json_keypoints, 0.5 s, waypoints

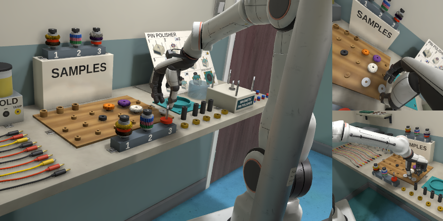R 622 -32 55, -1 0 -100, 99 12 -1, 43, tips 21 35 177, 33 98 178, 9 98 178, -14 58 93, -30 55 85. Base. Camera -360 558 463, 80 -49 -36, -49 -87 10
{"arm": {"points": [623.3, -31.9, 175.3, 591.3, -35.4, 55.5, 653.5, -28.1, 55.0], "thumb": [21.1, 34.6, 176.7], "index": [33.3, 98.4, 177.8], "middle": [8.8, 98.4, 178.1], "ring": [-14.2, 57.5, 93.4], "little": [-30.5, 55.2, 84.6]}, "base": [0.0, 0.0, 0.000]}

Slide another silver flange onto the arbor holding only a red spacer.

{"arm": {"points": [623.6, -31.2, 154.8, 598.5, -33.8, 34.9, 647.4, -28.2, 34.7], "thumb": [21.6, 42.3, 175.2], "index": [33.3, 95.7, 177.3], "middle": [8.8, 94.7, 176.6], "ring": [-14.3, 57.5, 91.9], "little": [-29.6, 55.2, 83.9]}}
